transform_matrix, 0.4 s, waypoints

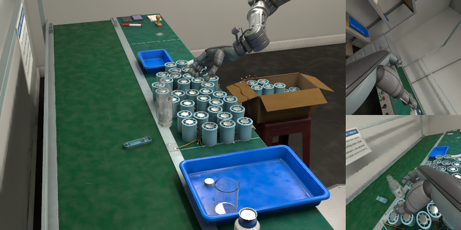R 364 -689 227, 72 -28 -64, -41 -91 -6, 79, tips 18 11 149, 25 106 150, 5 108 149, -15 109 145, -33 111 128. L 685 376 277, 37 -92 9, -93 -37 2, 114, tips 18 13 147, 25 -124 148, 5 -124 149, -15 -125 145, -33 -123 122. Camera 1721 24 894, -75 -46 -48, -52 86 -2
right matrix: 0.566 -0.408 0.716 0.364 -0.302 -0.911 -0.279 -0.689 0.767 -0.058 -0.639 0.227; gripper: 0.079; thumb: 0.018 0.011 0.149; index: 0.025 0.106 0.150; middle: 0.005 0.108 0.149; ring: -0.015 0.109 0.145; little: -0.033 0.111 0.128
left matrix: -0.016 -0.927 0.374 0.685 0.090 -0.374 -0.923 0.376 0.996 0.019 0.090 0.277; gripper: 0.114; thumb: 0.018 0.013 0.147; index: 0.025 -0.124 0.148; middle: 0.005 -0.124 0.149; ring: -0.015 -0.125 0.145; little: -0.033 -0.123 0.122

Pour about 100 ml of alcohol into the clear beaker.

right matrix: 0.566 -0.422 0.709 0.358 -0.242 -0.906 -0.346 -0.758 0.788 0.024 -0.615 0.204; gripper: 0.076; thumb: 0.018 0.005 0.148; index: 0.025 0.107 0.149; middle: 0.005 0.107 0.149
left matrix: -0.017 -0.927 0.374 0.685 0.091 -0.374 -0.923 0.376 0.996 0.018 0.090 0.277
